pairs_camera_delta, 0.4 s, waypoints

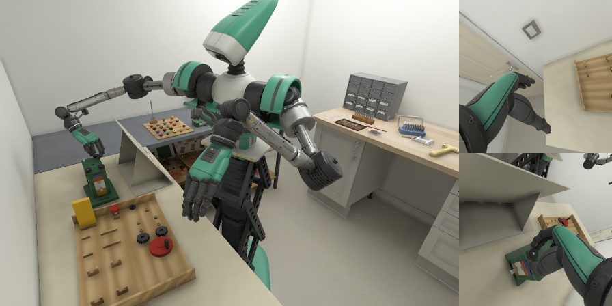R -623 7 1212, -2 88 48, 95 16 -25, 31, tips 15 24 124, 24 70 125, 6 70 125, -10 40 66, -22 39 59. L -61 109 622, -1 88 48, 55 -40 73, 96, tips 15 12 123, 21 -106 124, 4 -106 125, -13 -107 122, -28 -104 102. Base. Camera 1631, 2 -88 -48

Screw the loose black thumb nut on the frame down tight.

R: position x=+0 y=+0 z=-1 grip=-13 thumb thumb_x=+0 thumb_y=+7 thumb_z=+0 index index_x=+0 index_y=-8 index_z=+0 middle middle_x=+0 middle_y=-9 middle_z=+0 ring ring_x=+0 ring_y=+0 ring_z=+0 little little_x=+0 little_y=+0 little_z=+0 | L: position x=+0 y=+0 z=+0 | base forward=+0 left=+0 turn_left=+0.0
